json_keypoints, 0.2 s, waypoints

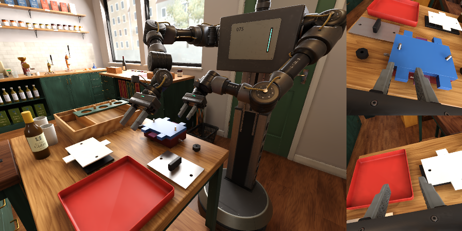R 752 -165 152, 81 2 -59, 3 -100 0, 54. L 474 -140 101, 84 2 -54, 2 -100 0, 38. Camera 1011 280 382, -68 -62 -38, -67 74 -2
{"right": {"points": [654.6, -167.5, 222.1, 750.6, -128.2, 151.5, 752.7, -201.9, 151.7]}, "left": {"points": [373.1, -142.7, 166.0, 474.4, -169.6, 100.6, 473.1, -111.3, 100.5]}}

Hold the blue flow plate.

{"right": {"points": [654.5, -168.4, 222.1, 750.5, -128.8, 151.6, 752.6, -202.5, 151.6]}, "left": {"points": [373.2, -143.6, 165.7, 474.6, -170.4, 100.4, 473.2, -111.8, 100.4]}}
